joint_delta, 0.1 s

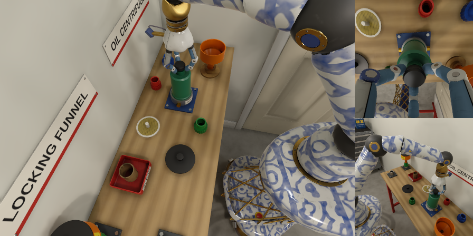R joints 15 35 -36 78 21 74 88, 472 -319 193, 0 0 -100, -76 -64 0, 33, tips 0 -24 146, 22 13 146, -21 12 146. Torso joints 525. Base. Camera 474 164 665, 3 -51 -86, -100 4 -6

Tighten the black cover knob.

R480507466498518504573486t500519491i477487488m523487487
